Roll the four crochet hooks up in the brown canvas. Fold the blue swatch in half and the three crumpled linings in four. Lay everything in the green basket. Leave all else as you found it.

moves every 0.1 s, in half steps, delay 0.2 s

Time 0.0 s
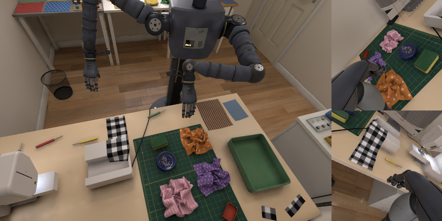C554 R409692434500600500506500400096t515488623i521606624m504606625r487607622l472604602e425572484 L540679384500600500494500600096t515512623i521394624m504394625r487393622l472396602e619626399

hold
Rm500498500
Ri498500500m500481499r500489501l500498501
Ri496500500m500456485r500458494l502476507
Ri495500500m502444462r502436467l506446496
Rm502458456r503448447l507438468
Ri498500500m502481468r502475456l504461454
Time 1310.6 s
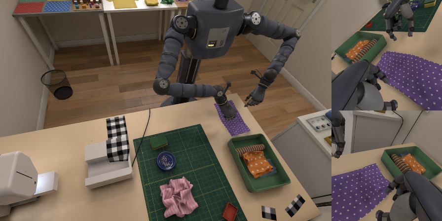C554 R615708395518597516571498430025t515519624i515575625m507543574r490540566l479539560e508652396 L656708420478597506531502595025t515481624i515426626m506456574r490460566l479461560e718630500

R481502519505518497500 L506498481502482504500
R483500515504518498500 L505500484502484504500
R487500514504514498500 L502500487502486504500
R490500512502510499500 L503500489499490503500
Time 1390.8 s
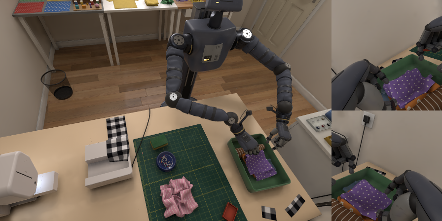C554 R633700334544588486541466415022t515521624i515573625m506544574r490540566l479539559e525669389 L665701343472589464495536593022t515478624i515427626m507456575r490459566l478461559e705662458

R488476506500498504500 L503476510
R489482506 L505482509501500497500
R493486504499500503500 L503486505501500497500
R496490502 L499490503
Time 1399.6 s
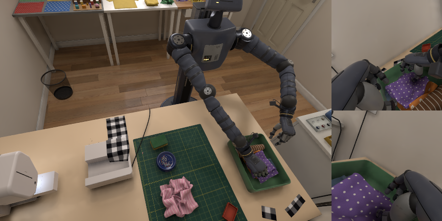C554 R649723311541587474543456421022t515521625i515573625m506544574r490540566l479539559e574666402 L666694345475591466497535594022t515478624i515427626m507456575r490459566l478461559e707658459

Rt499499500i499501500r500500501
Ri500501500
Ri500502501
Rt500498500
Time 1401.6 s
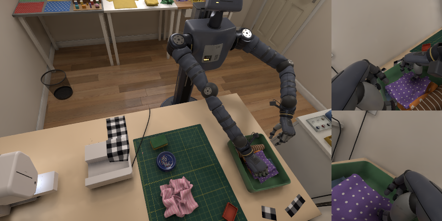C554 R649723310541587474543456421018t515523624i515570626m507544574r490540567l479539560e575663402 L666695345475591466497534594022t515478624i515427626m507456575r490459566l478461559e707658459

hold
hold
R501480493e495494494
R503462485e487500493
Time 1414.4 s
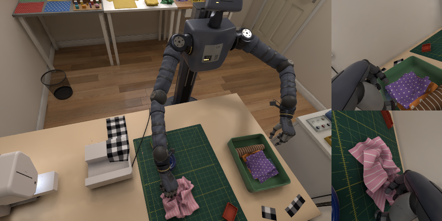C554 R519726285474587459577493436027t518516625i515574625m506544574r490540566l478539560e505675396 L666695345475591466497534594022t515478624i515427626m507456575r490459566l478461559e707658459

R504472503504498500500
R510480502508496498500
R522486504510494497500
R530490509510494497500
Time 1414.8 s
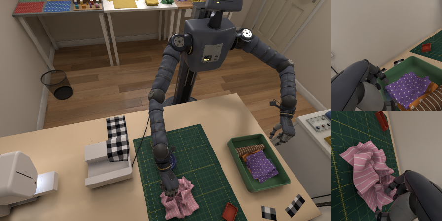C554 R520720285474588460577494437025t516518625i515574625m506544574r490540566l478539560e504673395 L666694345475591466497534594022t515478624i515427626m507456575r490459566l478461559e707658459

R532494510510494497500
R534494509510496497500
R535494511510496497500
R535496511508496498500
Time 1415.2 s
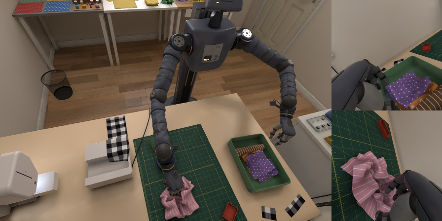C554 R526718287478591466580496440025t516519625i515574625m506544574r490540566l478539560e507672394 L666694345475591466497534594022t515478624i515427626m507456575r490459566l478461559e707658459

R532496510508496498500
R532496510510494497500
R523500506512494496500
R513508504510496497500
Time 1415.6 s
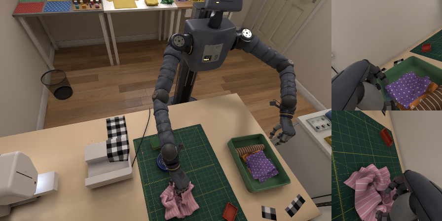C554 R533718289480593470581499442025t516519625i515574625m506544574r490540566l478539560e509671393 L666694345475591466497534594022t515478624i515427626m507456575r490459566l478461559e707658459

R505520502
R503532501
R500532500
R498528501
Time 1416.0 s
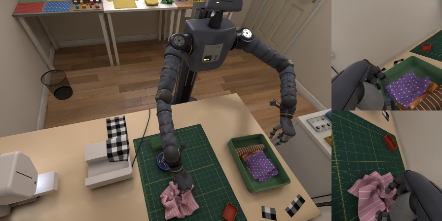C554 R537720290483595476583501444025t516519625i515574625m506544574r490540566l478539560e513669391 L666694345475591466497534594022t515478624i515427626m507456575r490459566l478461559e707658459

R501520502
R500512500
R500506500
hold
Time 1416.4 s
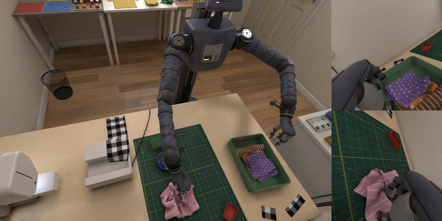C554 R537726290483595476583501444025t516519625i515574625m506544574r490540566l478539560e515670391 L666694345475591466497534594022t515478624i515427626m507456575r490459566l478461559e707658459

hold
Ri500500501
R498502501
R498508501
R500510500
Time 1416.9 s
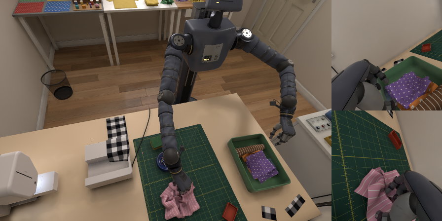C554 R537726290483595475583501444025t516519625i515575626m506544574r490540566l478539560e515670391 L666694345475591466497534594022t515478624i515427626m507456575r490459566l478461559e707658459

R500508500
hold
hold
Ri500499499
hold
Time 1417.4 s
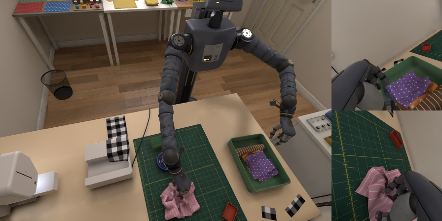C554 R537728290483595475583501444025t516519625i515575625m506544574r490540566l478539560e516670391 L666694345475591466497534594022t515478624i515427626m507456575r490459566l478461559e707658459

hold
R500502500
hold
hold
Ri500499500
R500504500
R500508500
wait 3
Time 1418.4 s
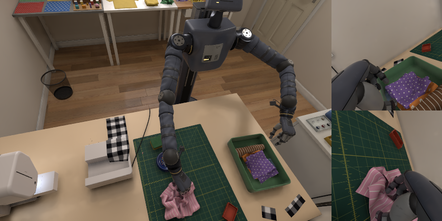C554 R537728290483595475583500444025t516519625i515574625m506544574r490540566l478539560e517670390 L666694346475591466497535594022t515478624i515427626m507456575r490459566l478461559e707658459

R498508501
Ri501499501
hold
Ri501500501
hold
hold
hold
hold
hold
Ri500501500
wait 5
Rt499506500i500495500
R498508501
Rt500506500i500495500
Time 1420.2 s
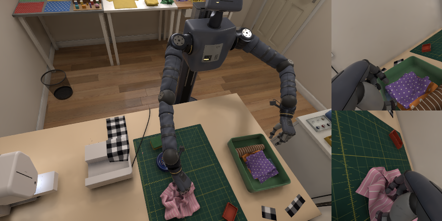C554 R537728290483595475583500444024t515519625i515574625m506544574r490540566l478539560e517670390 L666694346475591466497535594022t515478624i515427626m507456575r490459566l478461559e707658459

Rt500506500i500494500
R496506502t500505500i500494500
Rt500505500i501493500
Rt500505500i501492500
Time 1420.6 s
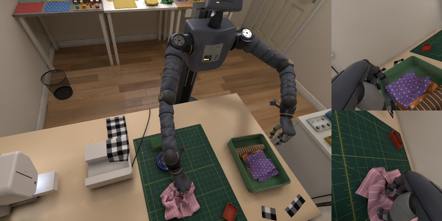C554 R537728290483595475583500444015t515527625i514571626m506544574r490540566l478539560e517670390 L666694346475591466497535594022t515478624i515427626m507456575r490459566l478461559e707658459

R496508502t500505499i501491499
Rt500505499i501491499
Rt500505500i501491499
Ri501497499
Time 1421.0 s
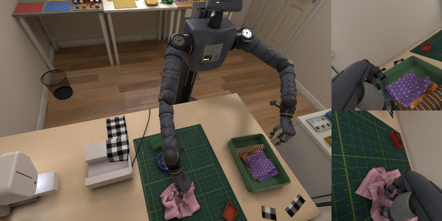C554 R537728290483595475583500444007t515533624i515566626m506544574r490540566l478539560e516670390 L666694346475591466497535594022t515478624i515427626m507456575r490459566l478461559e707658459

Rt500503500
Rt500505500
Rt500505500i500499500
Ri500499500
Rt500505500
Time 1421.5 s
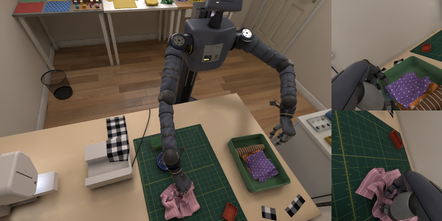C554 R537728290483595475583500444001t515538625i515564625m506544574r490540566l478539560e516670391 L666694345475591466497535594022t515478624i515427626m507456575r490459566l478461559e707658459

Rt500506500i500499500
hold
Rt500505500
Rt500503498i501494499
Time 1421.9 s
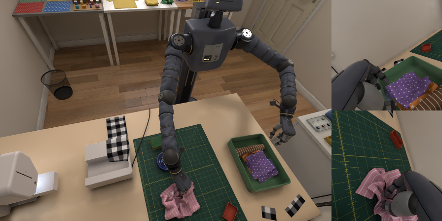C554 R537728290483595475583500444000t515543625i515565626m506544574r490540566l478539560e516670391 L666694346475591466497535594022t515478624i515427626m507456575r490459566l478461559e707658459

Rt501509496i502487497m500500497r500500498l501501498
Rt501512495i503484496r500500497
Ri502486496m500500497l501501497
Rm500500497r500500497
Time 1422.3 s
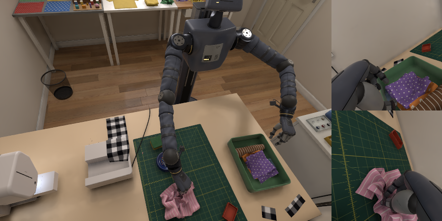C554 R537728290483595475583500444000t516549623i516560625m506544573r490540565l479539559e516670391 L666694346475591466497535594022t515478624i515427626m507456575r490459566l478461559e707658459

Rm500500497r500500497l500500498
R498508501m500500497l500500498
Rm500500497r500500497l500500498
R496508502503500501500m500500497l500501498
Rm500500497r500501497l500501498
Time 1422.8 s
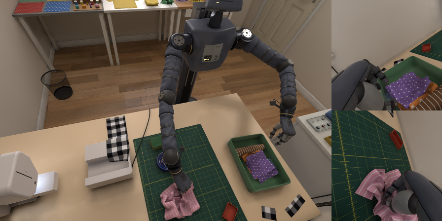C554 R537728290483595475583500444000t515550623i516559625m506544568r490540560l479540555e517670390 L666694346475591466497535594022t515478624i515427626m507456575r490459566l478461559e707658459

R498510501m500500497l500501498
Rm500500497r500501498l500501498
R496508502r500501498l500501498
Rm500501498
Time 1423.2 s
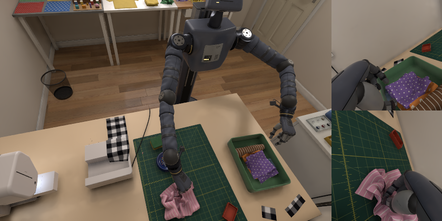C554 R537728290483595475583500444000t515550623i516559625m507545564r490541557l478542552e517669390 L666694346475590466497535594022t515478624i515427626m507456575r490459566l478461559e707658459

Rr499501499
Rr499502499
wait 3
R496506502
hold
hold
R498508501
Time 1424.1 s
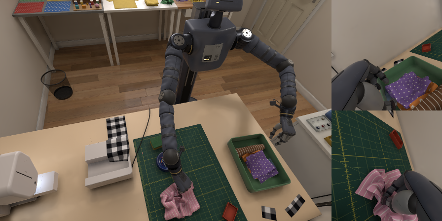C554 R537728290483595476583500444000t515550623i516559625m507546563r490543555l478542551e517670390 L666694345475591466497535594022t515478624i515427626m507456575r490459566l478461559e707658459

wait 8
Rt501512495i502486495
R496506502t502513495i503484494
R496502502
R498496501
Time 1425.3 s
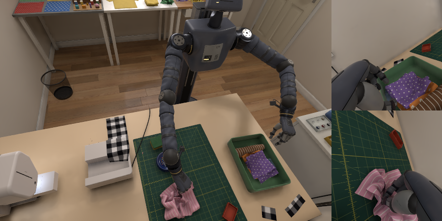C554 R537728290483595476583500444000t515550623i516559625m507546563r490543555l478542551e517669390 L666694346475591466497535594022t515478624i515427626m507456575r490459566l478461559e707658459

R498490501
R500486500
R505490502502504499500t501515494i502483494
R511494503503510496500
